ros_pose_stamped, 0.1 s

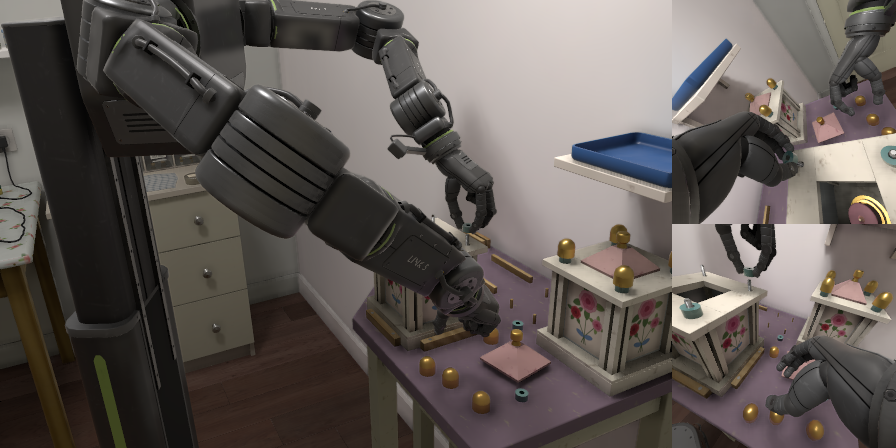R 448 -140 94, -29 40 -87, 87 49 -6, 33, tips 12 17 105, 20 62 105, 5 62 105, -8 34 56, -18 33 50. L 487 8 189, 0 0 -100, -83 55 0, 11, tips 13 -28 104, 20 -52 105, 5 -51 105, -8 -36 47, -18 -35 43. Base. Camera 352 -877 555, -8 92 -37, 100 6 -6
right_pose: {position: {x: 0.4483, y: -0.1398, z: 0.0936}, orientation: {x: -0.496, y: -0.830, z: -0.102, w: 0.233}}
right_gripper: {position: 0.0326}
right_thumb: {thumb_x: 0.0122, thumb_y: 0.0165, thumb_z: 0.1048}
right_index: {index_x: 0.0199, index_y: 0.0618, index_z: 0.1054}
right_middle: {middle_x: 0.0053, middle_y: 0.0616, middle_z: 0.1049}
right_ring: {ring_x: -0.0080, ring_y: 0.0341, ring_z: 0.0558}
right_little: {little_x: -0.0175, little_y: 0.0332, little_z: 0.0501}
left_pose: {position: {x: 0.4870, y: 0.0077, z: 0.1886}, orientation: {x: 0.474, y: -0.881, z: 0.000, w: 0.000}}
left_gripper: {position: 0.0112}
left_thumb: {thumb_x: 0.0126, thumb_y: -0.0278, thumb_z: 0.1040}
left_index: {index_x: 0.0201, index_y: -0.0522, index_z: 0.1052}
left_middle: {middle_x: 0.0048, middle_y: -0.0511, middle_z: 0.1048}
left_ring: {ring_x: -0.0081, ring_y: -0.0357, ring_z: 0.0473}
left_little: {little_x: -0.0184, little_y: -0.0347, little_z: 0.0432}
base: {forward: 0.0000, left: 0.0000, turn_left: 0.000}

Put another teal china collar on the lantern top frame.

right_pose: {position: {x: 0.4485, y: -0.1399, z: 0.0935}, orientation: {x: -0.496, y: -0.830, z: -0.102, w: 0.233}}
right_gripper: {position: 0.0329}
right_thumb: {thumb_x: 0.0123, thumb_y: 0.0165, thumb_z: 0.1048}
right_index: {index_x: 0.0197, index_y: 0.0623, index_z: 0.1054}
right_middle: {middle_x: 0.0053, middle_y: 0.0615, middle_z: 0.1049}
right_little: {little_x: -0.0173, little_y: 0.0332, little_z: 0.0502}
left_pose: {position: {x: 0.4861, y: 0.0085, z: 0.1849}, orientation: {x: 0.474, y: -0.881, z: 0.005, w: -0.009}}
left_gripper: {position: 0.0000}
left_thumb: {thumb_x: 0.0127, thumb_y: -0.0351, thumb_z: 0.1019}
left_index: {index_x: 0.0194, index_y: -0.0481, index_z: 0.1041}
left_middle: {middle_x: 0.0047, middle_y: -0.0479, middle_z: 0.1036}
left_ring: {ring_x: -0.0082, ring_y: -0.0350, ring_z: 0.0479}
left_little: {little_x: -0.0181, little_y: -0.0348, little_z: 0.0433}
base: {forward: 0.0001, left: 0.0001, turn_left: 0.000}
